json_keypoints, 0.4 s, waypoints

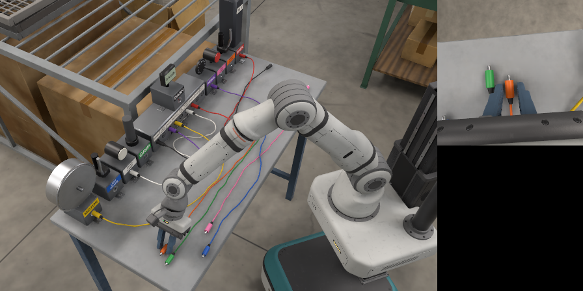R 679 -18 855, 32 27 -91, 66 -75 0, 22. Base. Camera 711 588 1956, -21 -63 -75, -95 31 0
{"arm": {"points": [640.8, -50.9, 964.2, 664.6, -2.3, 855.0, 692.7, -34.1, 855.2]}, "base": [0.0, 0.0, 0.000]}

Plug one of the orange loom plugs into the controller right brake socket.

{"arm": {"points": [640.9, -50.8, 964.2, 671.9, -10.5, 855.1, 685.5, -25.9, 855.2]}, "base": [0.1, 0.0, 0.001]}
